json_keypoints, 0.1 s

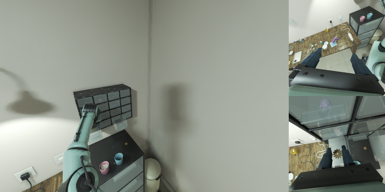R 397 -576 336, 41 -40 -82, -70 -71 0, 32. L 231 248 399, 52 -61 -60, -85 -37 -37, 94. Camera -32 -92 776, 13 -92 -37, -99 -14 0
{"right": {"points": [348.5, -528.1, 435.0, 415.6, -557.4, 336.4, 378.8, -594.7, 336.4]}, "left": {"points": [168.6, 320.4, 471.0, 182.4, 226.6, 377.8, 279.7, 268.4, 419.9]}}

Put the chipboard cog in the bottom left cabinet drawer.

{"right": {"points": [351.0, -529.7, 407.7, 417.0, -559.2, 308.8, 382.2, -594.5, 308.5]}, "left": {"points": [168.9, 320.3, 471.0, 182.7, 226.6, 377.8, 280.0, 268.4, 419.9]}}
